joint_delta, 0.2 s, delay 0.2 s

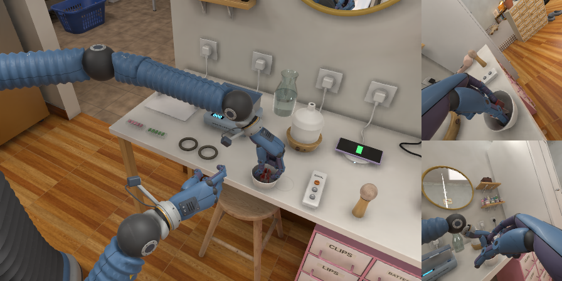R joints 37 28 -11 117 38 -41 62, 810 -181 165, 48 82 -30, 84 -35 41, 29, tips 15 10 144, 15 72 142, 6 36 78, -9 32 70. L joints 98 9 -89 55 83 -48 10, 1009 -118 34, 3 -8 -100, -78 62 -7, 22, tips 16 -13 145, 15 -63 143, 6 -37 67, -9 -36 57. Torso joints 203. Camera 678 -712 750, 19 72 -66, 97 -25 0

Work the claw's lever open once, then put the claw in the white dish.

R499500500500500501500499t499501500i500500500m500500500r500500500 L527509515519503474510501t500500500i500496500m501502504r501504508
